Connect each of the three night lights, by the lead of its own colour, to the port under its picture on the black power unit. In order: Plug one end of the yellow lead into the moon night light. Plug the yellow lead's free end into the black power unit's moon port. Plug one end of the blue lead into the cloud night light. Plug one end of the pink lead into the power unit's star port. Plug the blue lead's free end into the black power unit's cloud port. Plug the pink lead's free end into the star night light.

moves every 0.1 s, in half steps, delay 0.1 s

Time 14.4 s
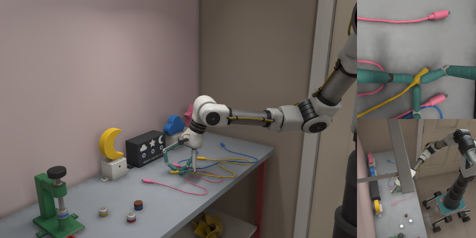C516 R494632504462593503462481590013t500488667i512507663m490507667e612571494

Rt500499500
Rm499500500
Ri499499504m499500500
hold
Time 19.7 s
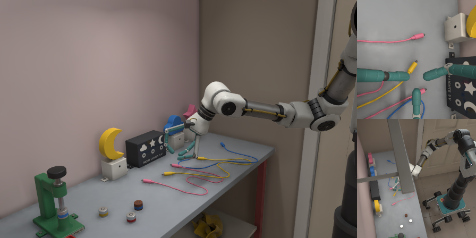C516 R494615500447585503461472588027t500480667i517510667m483510668e622569498

R524542503498472496500
R514534502498482496500
R508522498
hold
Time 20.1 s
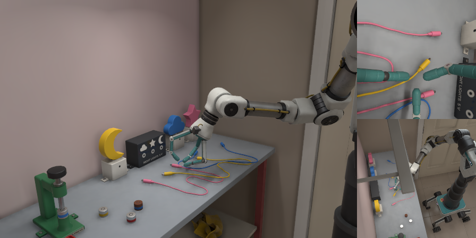C516 R497621501449586496450474583027t500480667i517510667m483510668e625567501

R501500497500498500500
R501498497
hold
Rt500501500i499500500m501499500
R495500498501502497500t500502499i498499499m502499498
R487504497501504493500t500501500i500500501m501500500
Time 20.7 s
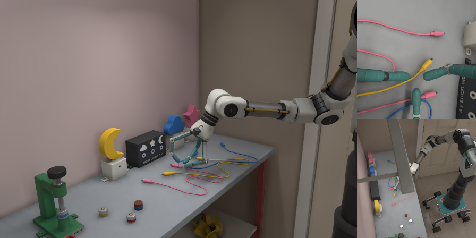C516 R497622501449586495449474582026t500481667i517510667m483510668e625566501

R473510496501508484500t500501499i498499499m502499499
R461518495502512477500t500500501i500500501m500500501
R455524496501512475500
R460532496501510479500
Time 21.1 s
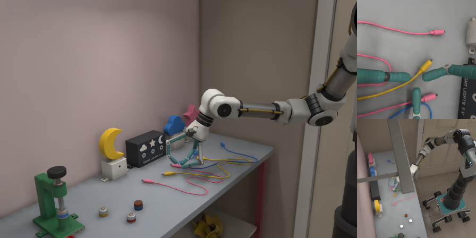C516 R493624501456590497451479584024t500482667i516509667m485509667e614567499

R471532497502506486500
R483530497
R494520496
hold
